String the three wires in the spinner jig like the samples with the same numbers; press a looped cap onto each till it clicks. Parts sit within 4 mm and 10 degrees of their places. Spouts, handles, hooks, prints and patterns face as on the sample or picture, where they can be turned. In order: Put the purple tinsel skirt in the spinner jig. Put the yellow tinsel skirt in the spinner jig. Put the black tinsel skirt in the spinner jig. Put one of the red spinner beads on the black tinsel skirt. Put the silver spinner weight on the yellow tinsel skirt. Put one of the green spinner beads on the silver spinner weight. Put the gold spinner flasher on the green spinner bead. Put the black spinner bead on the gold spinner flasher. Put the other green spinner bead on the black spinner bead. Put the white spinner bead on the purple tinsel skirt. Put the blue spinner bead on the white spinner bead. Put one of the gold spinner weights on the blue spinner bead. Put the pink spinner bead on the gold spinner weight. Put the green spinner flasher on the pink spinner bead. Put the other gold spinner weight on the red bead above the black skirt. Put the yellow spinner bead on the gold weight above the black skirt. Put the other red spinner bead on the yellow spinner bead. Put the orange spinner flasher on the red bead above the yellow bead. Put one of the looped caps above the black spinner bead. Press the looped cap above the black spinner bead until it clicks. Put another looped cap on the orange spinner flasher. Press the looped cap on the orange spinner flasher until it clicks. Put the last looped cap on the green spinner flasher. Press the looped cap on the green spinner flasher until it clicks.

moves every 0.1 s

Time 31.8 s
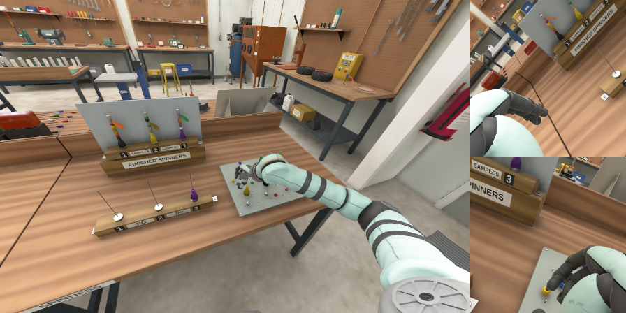C539 R510617352459591494485500599014t514521590i514558592m505536562e599589299 L386558248501600500534500406081t513510603i518411604m503410605e381550163 E480532

R537509505499511501500
R528512504500509500500
R519509503500506500500
R512506502500504500500
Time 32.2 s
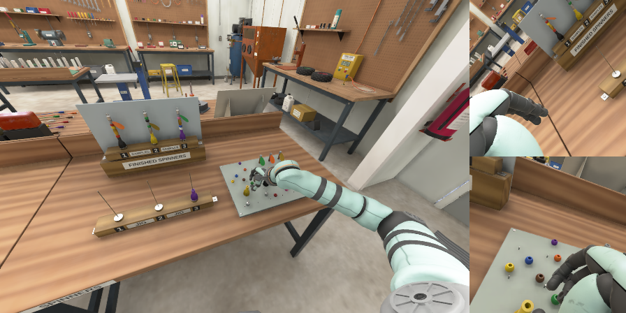C539 R523622355458591499498500600014t514521590i514558592m505536562e606589293 L386558249500600500534500406081t513510603i518411604m503410605e380550163 E480532

hold
R502500499
hold
hold
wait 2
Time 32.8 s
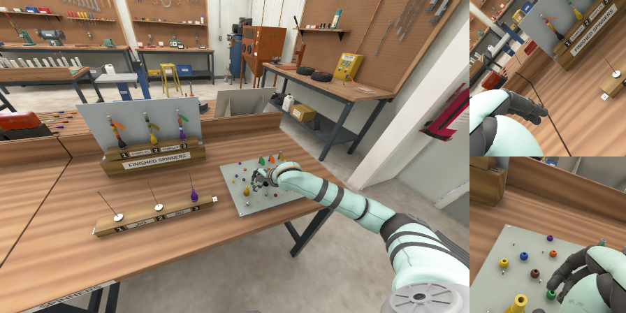C539 R525623355458591500500500600014t514521590i514558592m505536562e607589292 L386558248500600500534500406081t513510603i518411604m503410605e380550163 E480532

R499498499
hold
hold
hold
R496501499
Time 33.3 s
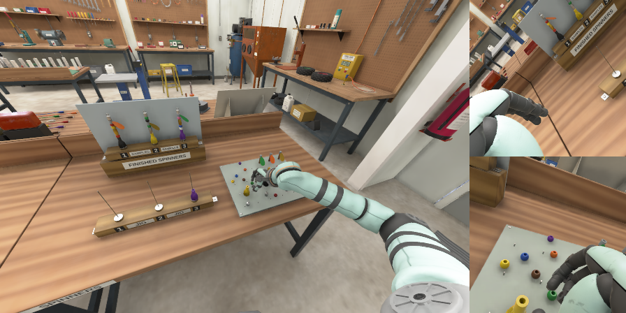C539 R524623355458591500500500600014t514521590i514558592m505536562e606589292 L386558248500600500534500406081t513510603i518411604m503410605e380550163 E480532

R491504499
R489509500
R490513500
R494512499
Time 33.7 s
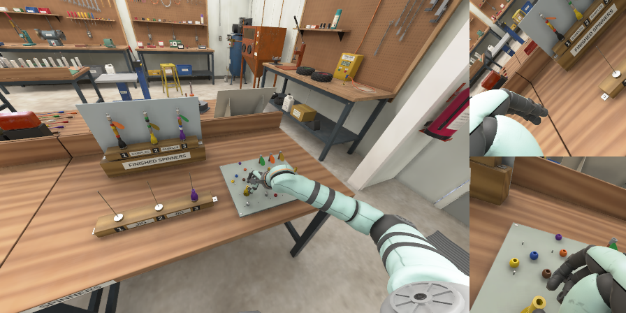C539 R520627355458591500500501600014t514521590i514558592m505536562e603593293 L386558249500600500534500406081t513510603i518411604m503410605e381550163 E480532

R498509499
R501504499
hold
hold
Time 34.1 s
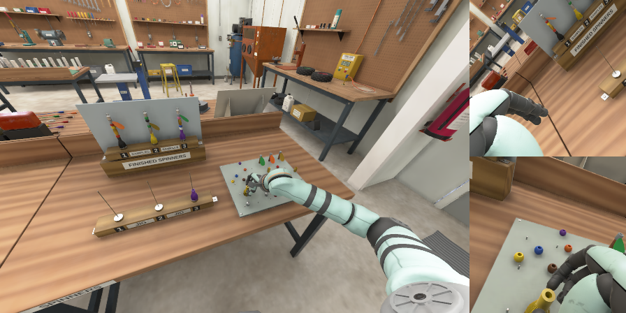C539 R519630355458591500500500600014t514521590i514558592m505536562e602595292 L386558248500600500534500406081t513510603i518411604m503410605e380550163 E480532

hold
Rt500505500i500495500
hold
Ri500495500
Ri501495500
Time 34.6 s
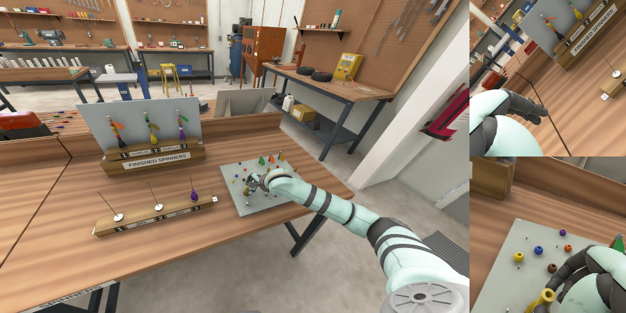C539 R519630355458591500500500600007t514525590i515553592m505536562e602595292 L386558248500600500534500406081t513510603i518411604m503410605e380550163 E480532

Rt500501500i501495500
Rt500502500i501495500
Rt500503500i500495500
Rt500499500i500499500
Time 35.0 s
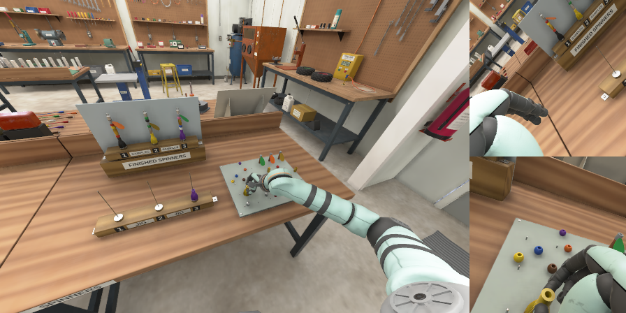C539 R519630355458591500500500600004t514526591i515549593m505536562e602595292 L386558248500600500534500406081t513510603i518411604m503410605e380550163 E480532

Rt500501499i500498498m500500499
Rt501504498i501496497m500500497
hold
Rt501505498i501495498m500500497
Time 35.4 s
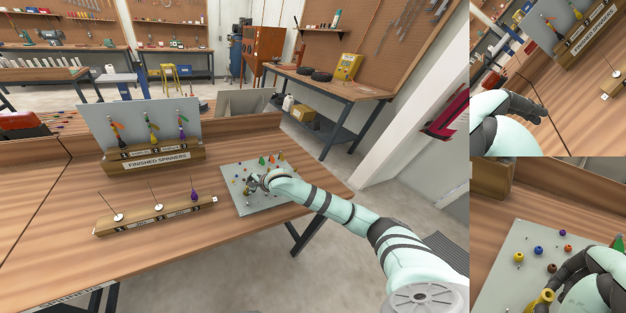C539 R519630355458591500500500600003t515526590i516548591m505537560e602595292 L386558248500600500534500406081t513510603i518411604m503410605e380550163 E480532

Rt500505498m500500497
hold
Rm500500497
R500496500
